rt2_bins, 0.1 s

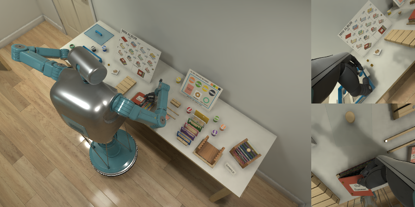R 374 -167 855, -27 88 -39, -10 -42 -90, 0, tips 14 40 124, 20 52 126, 3 54 125. L 323 361 973, 0 0 -100, -96 29 0, 16, tips 17 -25 106, 17 -69 108, 7 -44 74. Base. Camera -408 -696 2438, 43 24 -87, 50 -86 1

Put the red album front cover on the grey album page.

0 128 127 128 120 127 128 255 127 127 128 128 130 128 128 130 128 128 128 128 128 128 128 213 128 128 128 128 128 128 128 128 128 128 128 128
